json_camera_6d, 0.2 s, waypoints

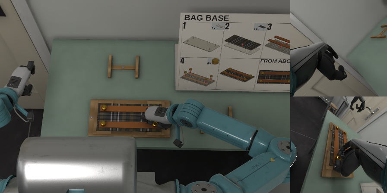R 35 96 1354, 0 39 92, -89 -41 17, 5, tips 16 34 107, 20 61 110, 7 45 69. L -374 -57 1321, 9 -3 100, -18 98 4, 19, tips 17 -23 106, 17 -70 108, 6 -43 74. Base. Camera 1310, -1 -39 -92
{"right": {"position": [0.035, 0.096, 1.354], "rotation": [-0.447, 0.824, -0.347, -0.894, -0.412, 0.174], "gripper": 0.005, "thumb": [0.016, 0.034, 0.107], "index": [0.020, 0.061, 0.110], "middle": [0.007, 0.045, 0.069]}, "left": {"position": [-0.374, -0.057, 1.321], "rotation": [0.980, 0.181, -0.079, -0.178, 0.983, 0.040], "gripper": 0.019, "thumb": [0.017, -0.023, 0.106], "index": [0.017, -0.070, 0.108], "middle": [0.006, -0.043, 0.074]}, "base": [0.000, 0.000, 0.000]}

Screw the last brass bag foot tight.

{"right": {"position": [0.035, 0.096, 1.355], "rotation": [-0.448, 0.823, -0.349, -0.894, -0.411, 0.179], "gripper": 0.009, "thumb": [0.019, 0.030, 0.106], "index": [0.018, 0.064, 0.108], "middle": [0.007, 0.045, 0.069]}, "left": {"position": [-0.374, -0.058, 1.321], "rotation": [0.981, 0.175, -0.086, -0.172, 0.984, 0.041], "gripper": 0.019, "thumb": [0.017, -0.023, 0.107], "index": [0.017, -0.070, 0.107], "middle": [0.006, -0.043, 0.074]}, "base": [0.000, -0.001, 0.000]}
